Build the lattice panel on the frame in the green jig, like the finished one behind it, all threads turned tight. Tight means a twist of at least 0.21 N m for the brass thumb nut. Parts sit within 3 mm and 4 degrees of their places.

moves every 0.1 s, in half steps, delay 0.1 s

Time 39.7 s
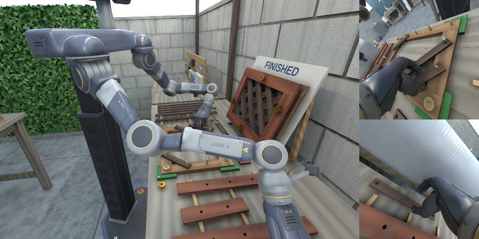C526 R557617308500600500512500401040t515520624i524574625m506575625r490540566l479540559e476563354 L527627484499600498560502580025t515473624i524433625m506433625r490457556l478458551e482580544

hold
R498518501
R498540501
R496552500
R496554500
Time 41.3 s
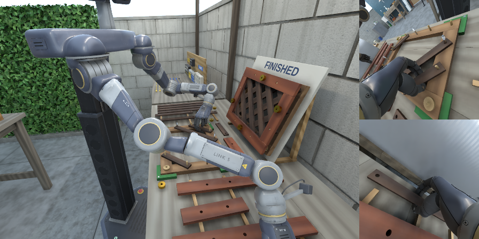C526 R557631307501600500512500401032t515522624i524570625m506569625r490540566l479540559e479564359 L527627485499600498560503580025t515473624i524433625m506433625r490457556l478458551e482580544

Rt500504500i500494500m500495500
Rt500499500i500494500m500501500
Ri500496500m500501500
Rt500505499i500498499m500498499r500500499
Rt501512498i499497498m500495498r500500497l500500498
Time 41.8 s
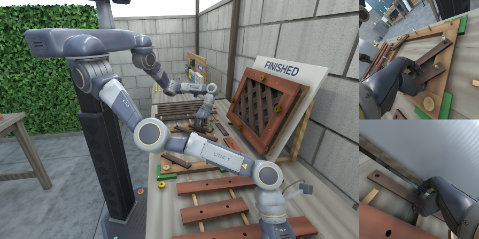C526 R557631307501600500512500401029t515522624i524565626m506567625r490540566l479540559e479564359 L527627485499600498560502580025t515473624i524433625m506433625r490457556l478458551e482580544

Rt501515497i499495498m500493498
Rt501513497m500495498r500500497l501500497
Rt501512498r500500497
Rl501501498
Rr500500497l500500498
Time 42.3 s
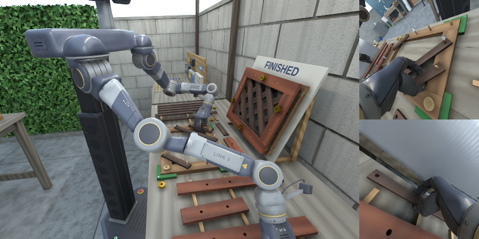C526 R557631307501600500512500401026t515524624i524565625m506565625r490540562l479540556e479564359 L527627485499600498560503580025t515473624i524433625m506433625r490457556l478458551e482580544

hold
R494500502r500501497l500500498 Lt502492498i499505499m500504499
R496490502 Lt501497500i500502500m500502500
R496476502m499494498r500501497l500501498 Lt500501500i500499500m500499500
R496450502 Lt500502500i500498500m500498500
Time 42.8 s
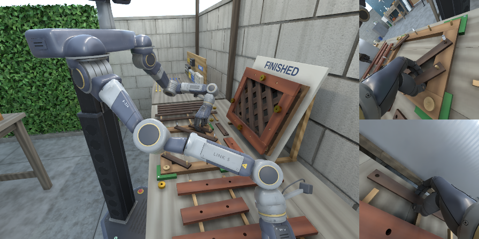C526 R557630307500600500512500401026t515525624i524565625m506566625r490541558l479540553e479564358 L527627484499600498560503580026t515474624i524432625m506432626r490457556l478458551e482580544

R496432502 Lt500504500i500497500m500497500
R498416501r500501499l500501499e492482477 Lt500505500i500496500m500496500
R498410501e497476477 L498496501t500508500i500496500m500496500r500502504l500501504
R496428502e501478487 L498482501t500509501r500501503l500501503e511488506
R496452502 L500462504t500509501r500502507l501502506
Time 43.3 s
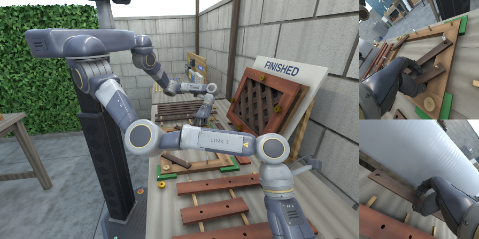C526 R556610307501600500512500401026t515525624i524565625m506565625r490542556l478542551e475562353 L527626484499600498560503580036t515478624i524427625m506427626r490458558l478459553e482580544

R498476501 L497436514500496500500t500502500i500499500m500499500r500500504l500501503
L495420528500492500500t500499500r500500504l500500503
R496498502 L490436563500482500500r500500502l500500502e476470547
L487464597501472502500r500500502e447470559
L485484619501466502500t500499500e426476555
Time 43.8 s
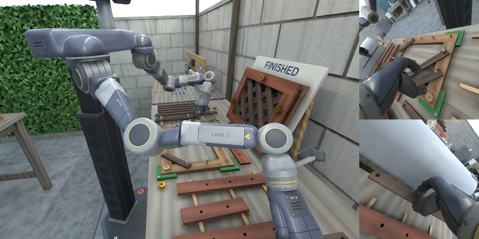C526 R556606307500600500512500401026t515525624i524565625m506565625r490542556l478542551e475560352 L526610495499600498552502586041t515482625i524426625m506426626r490459564l478460558e480575551

L482496627502464499500r500500501l501500501e419472550
L483500629502464499500r500501501e421476538
L483500629503464501500e431486523
L484500626503464501500r500501501e441488514
L484498626502464499500e451486512
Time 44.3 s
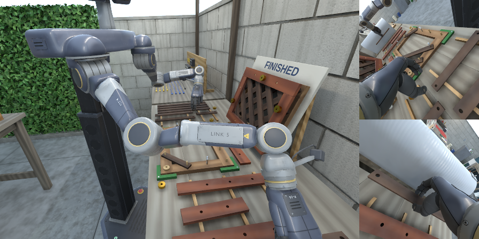C526 R556606308500600500512500401026t515525624i524565625m506565625r490542556l478542551e475560352 L522609530500600499519501598040t515481625i524426625m506426626r490460565l479461559e458569563

L483498624502464499500e461484510
L486498615502468499500e472484510
L488500585502476499500e486486508
L491500551503484501500
L497498523
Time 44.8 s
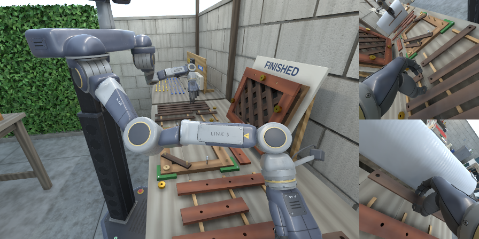C526 R556606308500600500512500401026t515525624i524565625m506565625r490542556l478542551e475560352 L518609559500600499490501600040t515481625i524426625m506426626r490460566l479460559e447565566

L498498505
hold
hold
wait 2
L499498498
L498498496
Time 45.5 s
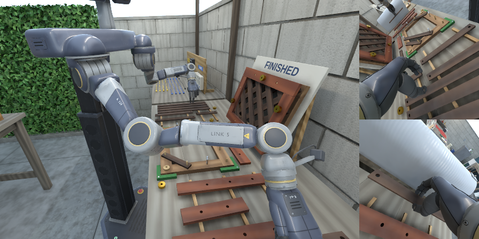C526 R556606308500600500512500401026t515525624i524565625m506565625r490542556l478542551e475560352 L518609561500600500489500599040t515481625i524426625m506426626r490460566l479460559e447565566

hold
hold
hold
B498503500
B490511500
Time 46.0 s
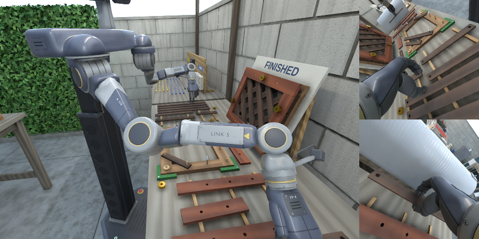C526 R556606308500600500512500401026t515525624i524565625m506565625r490542556l478542551e475560352 L518609561500600500489500599040t515481625i524426625m506426626r490460566l479460559e447565566

B480521501
B471531502
L492502512 B466538502
R495492509 B463542502
B463541502
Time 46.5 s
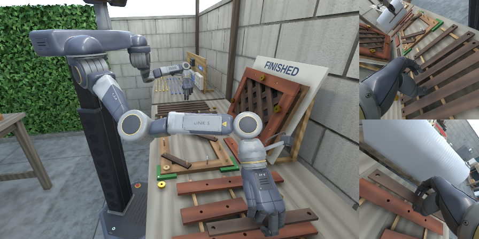C526 R546606326500600500512500401026t515525624i524565625m506565625r490542556l478542551e467561367 L507609580500600500488500599040t515481625i524426625m506426626r490460566l479460559e438565581

B467536501
B474528501
B483519501
B493508501
hold
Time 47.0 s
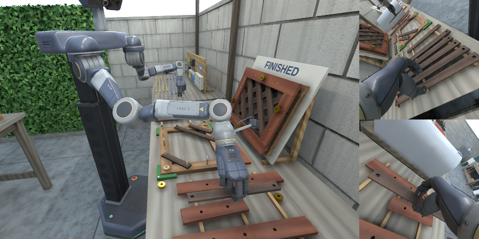C526 R536605347500600500513500401026t515525624i524565625m506565625r490542556l478542551e456560389 L496609600500600500488500599040t515481625i524426625m506426626r490460566l479460559e426565603

hold
hold
hold
hold
hold
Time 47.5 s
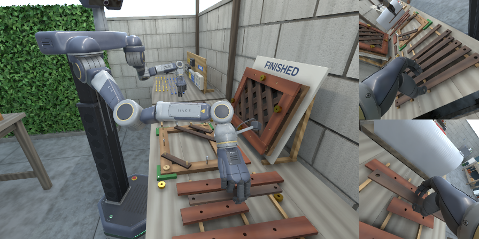C526 R537606345500600500513500401026t515525624i524565625m506565625r490542556l478542551e456560389 L497609598500600500488500599040t515481625i524426625m506426626r490460566l479460559e426565603

hold
hold
hold
R491498510500490500500
R485498526500478500500
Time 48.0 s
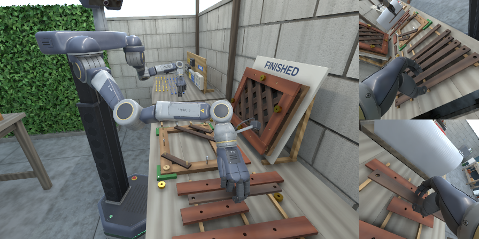C526 R537606346500600500514500401026t515525624i524565625m506565625r490542556l478542551e456560389 L497609598500600500488500599040t515481625i524426625m506426626r490460566l479460559e426565603

R474502546500460500500
R466502564500444500500
R461502577502434499500
R462500584502430499500e422548496
R460502584500428500500e428538498
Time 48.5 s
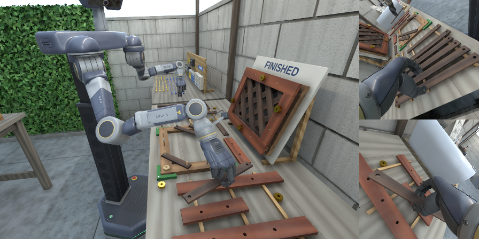C526 R529607362500600500558500419026t515525624i524565625m506565625r490542556l478542551e439574387 L496609599500600500488500599040t515481625i524426625m506426626r490460566l479460559e425565603

R460502584500426500500e434534504
R460502584502426499500e442528507
R460502584503426501500t500512497m501495499r499501499e450520506
R462502584501426502500e458514505
R462502584500426500500e465510504
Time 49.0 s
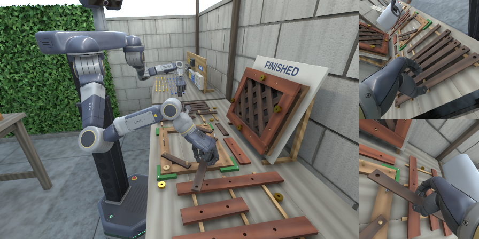C526 R519607386500600500597500476026t515525624i524565625m506566625r490542556l478542551e421583388 L497609599500600500488500599040t515481625i524426625m506426626r490460566l479460559e426565603

R460502584502426499500e472506501
R459502583503428501500e481500497
R459502583503428501500e491496495
R459504583501426502500e499494494
R462504579500430500500e508494492
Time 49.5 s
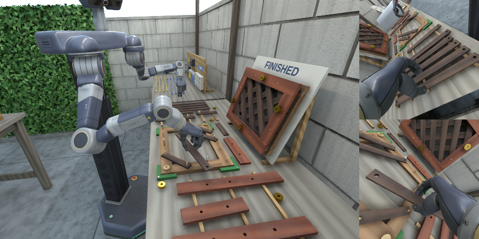C526 R508608409501600500590499544026t514525624i524565625m507566626r490543556l478542551e414585388 L497609599500600500488500599040t515481625i524426625m506426626r490460566l479460559e426565603

R465506571503438501500e512494493
R474514550503456501500e510496498
R485520530500472500500
R491516515500486500500
hold
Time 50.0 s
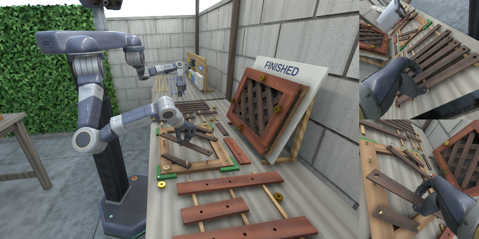C526 R501611424501600500563500578026t514525624i524565625m507566626r490543556l478542551e415584388 L497609599500600500488500599040t515481625i524426625m506426626r490460566l479460559e426565603

R497500499501500502500t502511498m499493498
hold
hold
R497508499500502496500 L497516499
R496516502499504494500 L498534501
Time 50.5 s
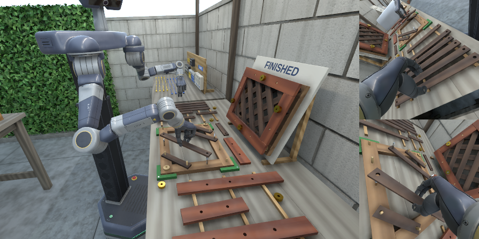C526 R501612424500600500562500578026t515525625i524565625m506565626r490543556l478542551e416584388 L497609599500600500488500599040t515481625i524426625m506426626r490460566l479460559e426565603

R496518502498504494500 L501550502
R498518501 L503560501
R499516498 L502558499
R497514499 L502550499
R497512499 L497538499e503508497
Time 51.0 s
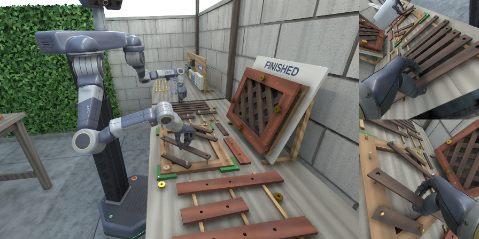C526 R501616425504600499564498577025t515525625i524565625m506565626r490543556l478542551e412587391 L497624599500600500488500599040t515481625i524426625m506426626r490460566l479460559e427569600

L497526499
L498512501
L499506498
Lm500497501
Lm500496501
R497502499 Lt500495500i500504500m500502501
R497494499 Li500505500m500503501
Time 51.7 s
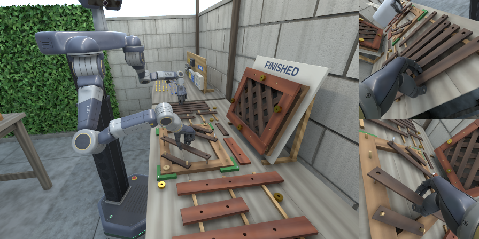C526 R501617425504600499564498577025t515525625i524565625m506565626r490543556l478542551e412588392 L497628599500600500488500599038t515481625i524426625m506429624r490460566l479460559e428571599

R497488499 Lt500495500m500503501
Lt500495500i500505500m500504501
R497494499 Lt500495500i500505500m500504500
Lt499500500i500505500m500499500
Lt500498500i499500500m500501500
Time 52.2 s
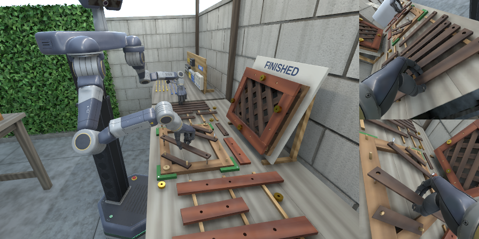C526 R501616424503600499564499577026t515524625i524565625m506565626r490543556l478542551e413587391 L497629599500600500488500599027t515476625i524433625m506433626r490460566l479460559e428571599

Lt500493498i499502499m500503499r500500499
R500496500499496498500 Lt501488497i499503499m500505499r500500497l500500498
R500492500499492498500 Lt501486497i499505499m500506498
Lt501488497i499506499r500500497l501500497
R498500501498498501500 Lr500500497
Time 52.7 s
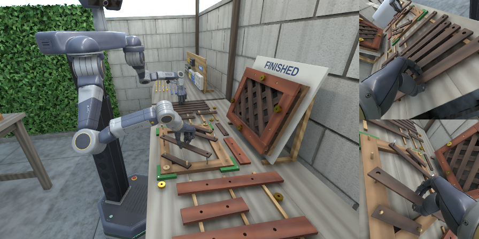C526 R501615424504600499561498579026t515524625i524565625m506565626r490543556l478542551e413586390 L497629599500600500488500599025t515474624i523433625m506433625r490460563l478460557e428571599

Ll501499498
Lr500500497l500500498
hold
Li500506498r500499497l500500498
R497500499t500512497i499496499m500494497
R498508501 Lr500499498l500499498
R500514500
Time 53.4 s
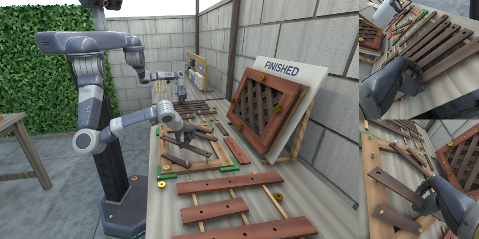C526 R501615424504600498561499579026t515524625i524565625m506565626r490543556l478542551e414586390 L497629599500600500488500599025t515474624i524433625m506433625r490459558l478460553e428571599

R502510499
R502504499 Lr500499499l500499499
R500500500
R499500503
Lr500499499
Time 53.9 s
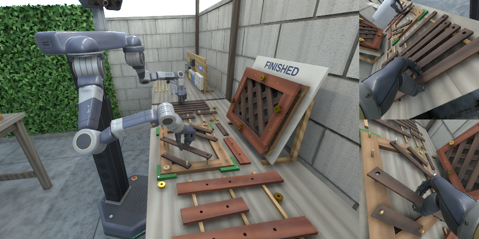C526 R501617425504600498561499580026t515525624i523565625m507565625r490543556l478542551e414587391 L497629599500600500488500599025t515474624i524433625m506433625r490458557l478459551e428571599

R496498502
R494498501
hold
R497498497
R498498494
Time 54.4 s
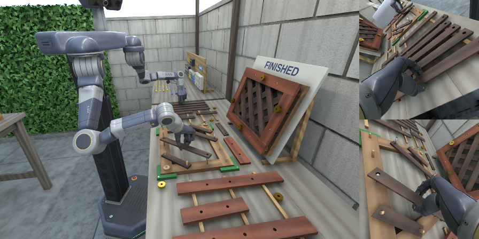C526 R501617425504600498561499579026t515525624i523565625m507565625r490543556l478542551e413587391 L497629599500600500488500599025t515474624i524433625m506433625r490458556l478458551e428571599

hold
R501500497
R500502500
R499502503
R499502503
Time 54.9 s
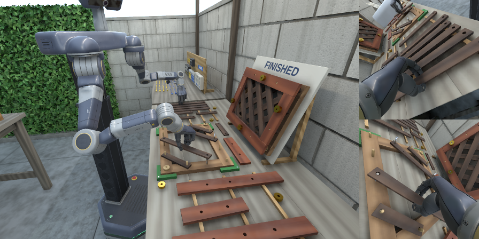C526 R501618424504600498561499580026t515525624i523565625m507565625r490543556l478542551e413587391 L497629599500600500488500599025t515474624i524433625m506433625r490458556l478458551e428571599

R498502501
R498502501
hold
hold
hold
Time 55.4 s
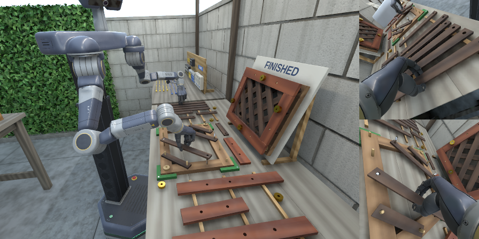C526 R501618425504600498561499579026t515525624i523565625m507565625r490543556l478542551e413587391 L497629599500600500488500599025t515474624i524433625m506433625r490458556l478458551e428571599

R499510498
R499520498501500502500
R499526498
R499528498501500502500
R497532499e495502504
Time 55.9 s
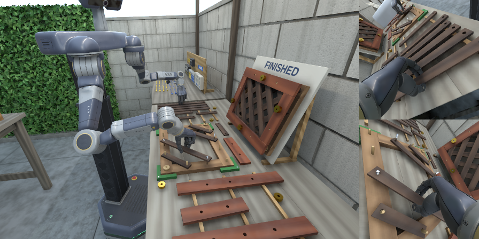C526 R501622424503600499561499579025t515525624i523565625m507565625r490543556l478542551e413588392 L497629599500600500488500599025t515474624i524433625m506433625r490458556l478458551e428571599

R499524503503500501500t501508498i500495499m500498500
R498512501t501505499m500499500
Ri500496500m500498501
Rt500503500i500498500m500498500
Ri500498500m500497500
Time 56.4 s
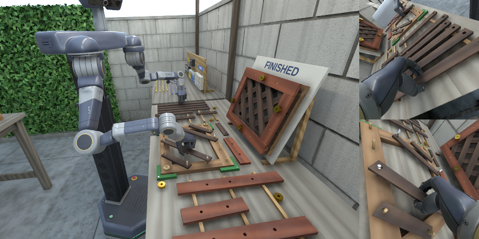C526 R501627424502600500561499579006t516536622i523558624m506558624r490543556l478542551e412589393 L497629599500600500488500599025t515474624i524433625m506433625r490458556l478458551e428571599

Rt500503500i500498500
Rt500498500i500502500m500503500r500499502l500499501
Rt500489502i501511501m500512502r500498506l501499502
Rt500484502i501516501m500517502r501497507l501498507
Rt500485502m500514502r500499507
Rm500508500
Rr500501503l500499502
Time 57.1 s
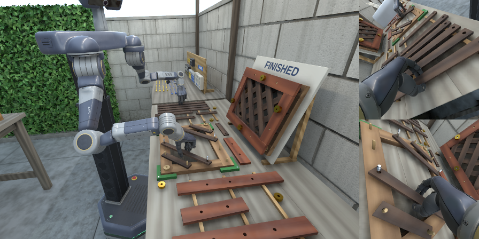C526 R501627424502600500561499579034t515522624i524572625m506572625r490540563l479540557e412589393 L497629599500600500488500599025t515474624i524433625m506433625r490458556l478458551e428571599

Ri500501500r500500502l500500501
Rl500500501
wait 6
R500496500
R500492500
hold
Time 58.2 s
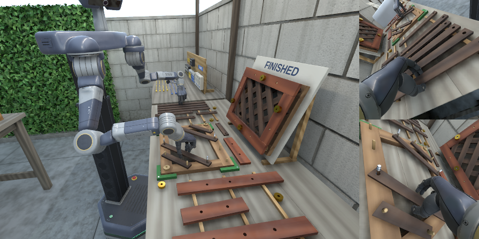C526 R501627424502600500561499579041t515519625i524574625m506575625r490540566l478539559e412589393 L497629599500600500488500599025t515474624i524433625m506433625r490458556l478458551e428571599

hold
hold
L498490501
L498474501
L497448499
L497430493
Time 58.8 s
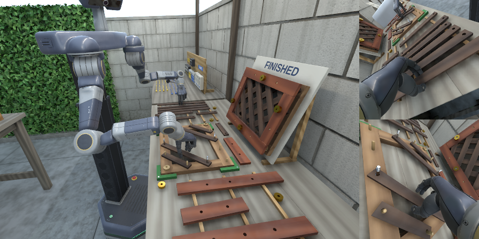C526 R502626424502600500561499579041t515519625i524574625m506575625r490540566l478539559e412588393 L497626599500600500488500599025t515474624i524433625m506433625r490458556l478458551e428570600

L499424472500504500500e495480513
R497496499 L501428447500508500500e498484510
R497482499 L503454414500514500500e504502498
R497462497 L505480389500518500500e513516490
R496434491500506500500 L507494378500520500500e521522487
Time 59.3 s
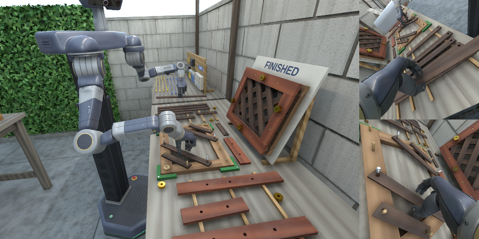C526 R501625425502600500561499579041t515519625i524574625m506575625r490540566l478539559e413588393 L498609588500600501494499600025t515474624i524433625m506433625r490458556l478458551e426567602

R493414483500518500500 L505498374498520501500e529522486
R483416466502536499500 L505500374497520499500e539520484
R475428446503554501500 L505500374499520498500e548518484
R470442435503568501500 L503498375500520500500e558514482
R470452430501574502500 L504498377498520501500e568512480
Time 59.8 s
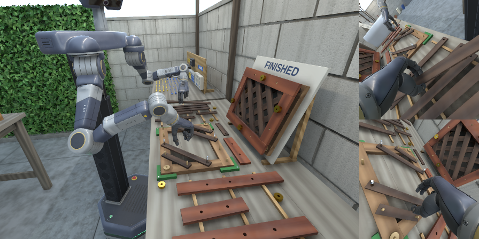C526 R498604417502600500580499561041t515519625i524574626m506575625r490540566l478539559e409585389 L500609553500600501513499599025t515474624i524433625m506433625r490458556l478458551e436573598

R472456429501572502500 L506500376497520499500e576508474
R473460436501566502500 L506500376499520498500e582506467
R480470452501550502500 L506498376500520500500e589502458
R486480471501532502500 L506498376500520500500e592498450
R493490488 L506500376497520499500e592492441
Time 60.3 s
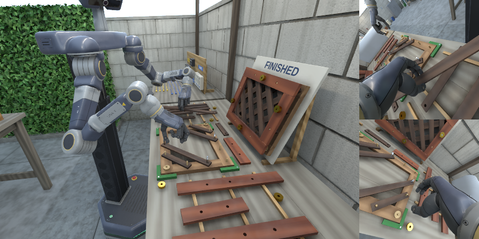C526 R491593399501600500600499502041t515519625i524574625m506575625r490540566l478539559e403587391 L502609518499600501533499595025t515474624i524433625m506433625r490458556l478458551e458574589

R497498497500504500500 L506500376497520499500e590490431
L507498378499520498500e587486419
L507498378499520498500e582480411
L507498378497520499500e574476403
L507498384497518499500e562476400
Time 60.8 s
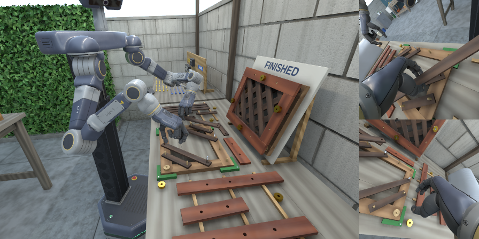C526 R491592398501600501600500495041t515519625i524574625m506575625r490540566l478539559e403587391 L504609483499600501551499586025t515474624i524433625m506433625r490458556l478458551e483571569

L506504406499516498500e541482413
L504512433497510499500e524488433
L504522468497506499500
L501526493
L499520503
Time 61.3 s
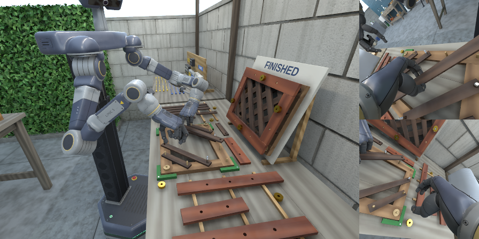C526 R491592397501600501600500495041t515519625i524574625m506575625r490540566l478539559e402587391 L505612460500600501562500579025t515474624i524433625m506433625r490458556l478458551e493566548

L499508503
hold
hold
L499498503
hold
L500498504
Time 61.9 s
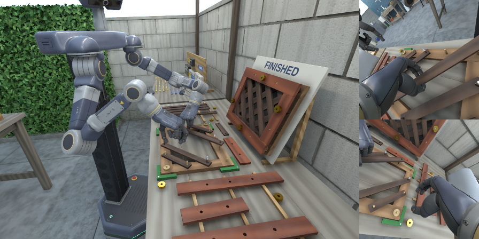C526 R491592397501600501600500495041t515519625i524574625m506575625r490540566l478539559e402587391 L505615460500600500562500579025t515474624i524433625m506433625r490458556l478458551e492568548

R498498505 L499498507
hold
R499498503
hold
hold
L499508503497498497500
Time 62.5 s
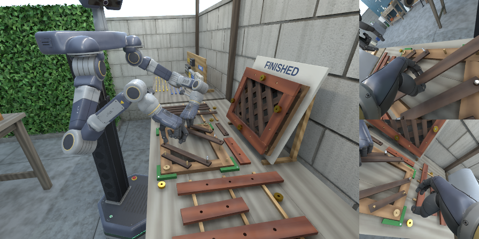C526 R491592398500600501600500495041t515519625i524574625m506575625r490540566l478539559e403587391 L505615461500600500562500579025t515474624i524433625m506433625r490458556l478458551e492568549

L500518504494498496500
L500522504
L499524503497500499500
L498524501
L498520501
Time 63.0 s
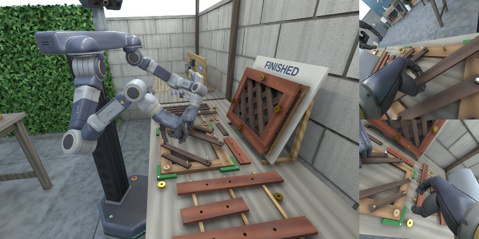C526 R491592398501600501600500495041t515519625i524574625m506575625r490540566l478539559e403587391 L506620461501600497561501579025t515474624i524433625m506433625r490458556l478458551e490571550

L498512501
hold
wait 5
L498498501
hold
hold
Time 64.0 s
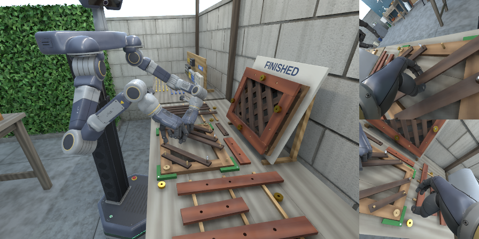C526 R491592398501600501600500495041t515519625i524574625m506575625r490540566l478539559e403587391 L506623461502600497561501579025t515474624i524433625m506433625r490458556l478458551e489572549

L498496501
L498494501
L498494501499500498500
L496496502
L496504502
